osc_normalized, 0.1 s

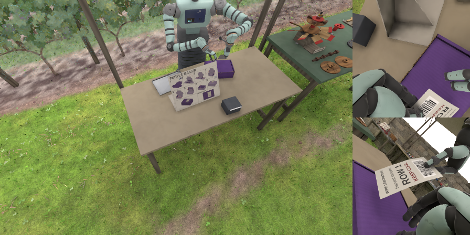R 456 141 899, 27 26 -93, 67 64 38, 16, tips 13 25 105, 18 53 105, 3 54 105. L 489 218 978, -57 6 -82, -81 9 57, 0, tips 12 -34 104, 17 -42 105, 3 -42 105. Base. Camera 1705 -256 1964, -53 1 -85, 7 100 -3

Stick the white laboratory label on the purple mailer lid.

[0.000, 0.000, 0.000, 0.000, 0.000, 0.000, 0.60, 0.000, 0.000, 0.000, 0.000, 0.000, 0.000, 0.000, 0.000, 0.000, -0.001, 0.000, -0.011, 0.000, 0.001, 0.014, 1.00, 0.000, 0.000, 0.000, 0.000, 0.000, 0.000, 0.000, 0.000, 0.000, 0.000, 0.000, 0.000]
